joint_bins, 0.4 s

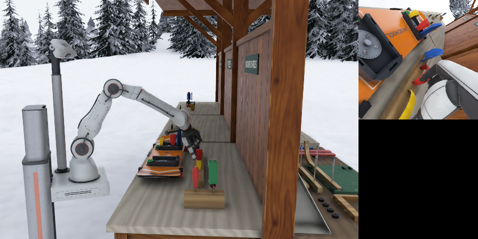R joints 5 22 98 36 48 -129, 719 44 126, 34 -14 -93, 34 94 -2, 93, tips 21 -12 176, 22 144 178, 9 62 105, -14 57 94, -31 55 85. Torso joints 451. Base. Camera 46 -1780 677, 30 94 -17, 95 -30 0

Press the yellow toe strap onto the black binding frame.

130 144 126 149 115 112 175 128 128 128 128 128 128 128 128 128 128 128 128 128 128 128 128 128 128 128
